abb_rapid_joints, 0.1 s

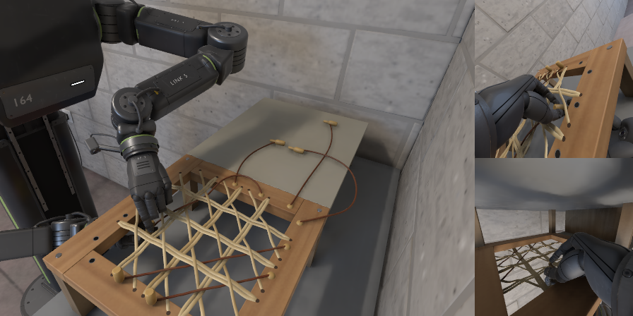R joints -5 30 -48 107 -116 -39 -4, 437 -92 855, 75 -18 63, 48 80 -35, 4, tips 12 27 105, 13 52 105, 6 37 57, -9 35 50, -18 33 45. L joints 83 21 -104 120 24 -64 81, 440 -82 885, 22 -12 -97, -76 60 -25, 3, tips 13 -28 105, 14 -49 106, 5 -38 53, -9 -35 47, -18 -35 43. Torso joints 677. Base. Camera 731 -315 1261, -39 73 -56, 87 49 3
T_ROB_R: MoveAbsJ [-5.2,29.9,-47.9,107.4,-116.1,-39.2,-4.3], vmax, fine, tool0;
T_ROB_R: g_MoveTo 4.4;
T_ROB_R: Set_thumb [12.4,27.4,104.6];
T_ROB_R: Set_index [13.3,51.8,105.1];
T_ROB_R: Set_middle [5.9,37.1,57.0];
T_ROB_R: Set_ring [-8.7,34.7,50.0];
T_ROB_R: Set_little [-17.9,33.3,45.1];
T_ROB_L: MoveAbsJ [83.3,20.8,-104.2,120.4,23.7,-64.2,80.7], vmax, fine, tool0;
T_ROB_L: g_MoveTo 2.8;
T_ROB_L: Set_thumb [12.7,-28.0,104.6];
T_ROB_L: Set_index [13.9,-48.9,105.8];
T_ROB_L: Set_middle [5.3,-37.9,53.1];
T_ROB_L: Set_ring [-8.6,-34.8,47.4];
T_ROB_L: Set_little [-18.1,-34.6,43.2];
Set_torso [676.9];
Set_base [0.0,0.0,0.0];

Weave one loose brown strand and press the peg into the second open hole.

T_ROB_R: MoveAbsJ [-7.1,29.4,-46.0,108.5,-112.2,-35.4,-8.1], vmax, fine, tool0;
T_ROB_R: g_MoveTo 6.0;
T_ROB_R: Set_thumb [12.5,25.6,104.6];
T_ROB_R: Set_index [12.5,53.1,105.0];
T_ROB_R: Set_middle [4.9,36.1,60.0];
T_ROB_R: Set_ring [-8.8,34.0,54.7];
T_ROB_R: Set_little [-18.2,33.7,47.1];
T_ROB_L: MoveAbsJ [91.2,21.9,-104.1,122.0,33.3,-60.6,71.0], vmax, fine, tool0;
T_ROB_L: g_MoveTo 0.4;
T_ROB_L: Set_thumb [13.4,-37.3,101.2];
T_ROB_L: Set_index [15.0,-39.9,102.2];
T_ROB_L: Set_middle [5.2,-38.0,53.1];
T_ROB_L: Set_ring [-8.8,-35.0,47.3];
T_ROB_L: Set_little [-17.5,-33.8,43.9];
